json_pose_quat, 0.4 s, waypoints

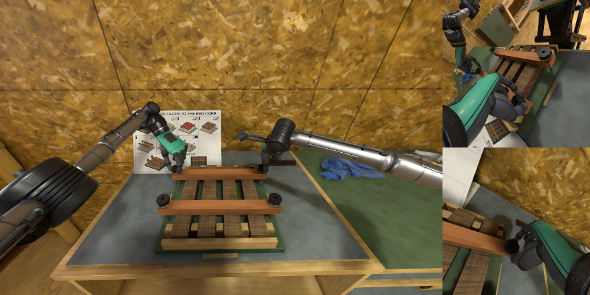R 575 -165 512, 1 -1 -100, 97 -25 1, 14, tips 11 28 123, 18 69 125, 6 45 63, -10 43 56, -22 42 51. L 570 173 514, -1 1 -100, 52 86 0, 12, tips 25 -28 123, 21 -66 124, 6 -45 63, -10 -43 56, -22 -42 51. Base. Head 0 26. Camera 131 0 870, 86 0 -52, 0 -100 0
{"right": {"position": [0.575, -0.165, 0.512], "rotation": [0.006, 0.791, 0.612, 0.004], "gripper": 0.014, "thumb": [0.011, 0.028, 0.123], "index": [0.018, 0.069, 0.125], "middle": [0.006, 0.045, 0.063], "ring": [-0.010, 0.043, 0.056], "little": [-0.022, 0.042, 0.051]}, "left": {"position": [0.570, 0.173, 0.514], "rotation": [0.008, -0.267, -0.964, -0.001], "gripper": 0.012, "thumb": [0.025, -0.028, 0.123], "index": [0.021, -0.066, 0.124], "middle": [0.006, -0.045, 0.063], "ring": [-0.010, -0.043, 0.056], "little": [-0.022, -0.042, 0.051]}, "base": [0.000, 0.000, 0.000], "head": [0.000, 0.452]}

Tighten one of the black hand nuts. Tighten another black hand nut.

{"right": {"position": [0.578, -0.163, 0.511], "rotation": [0.005, 0.794, 0.608, 0.004], "gripper": 0.000, "thumb": [0.029, 0.062, 0.108], "index": [0.020, 0.042, 0.114], "middle": [0.006, 0.045, 0.064], "little": [-0.021, 0.041, 0.051]}, "left": {"position": [0.575, 0.171, 0.513], "rotation": [0.004, -0.310, -0.951, -0.003], "gripper": 0.000, "thumb": [0.020, -0.059, 0.111], "index": [0.020, -0.041, 0.114]}}
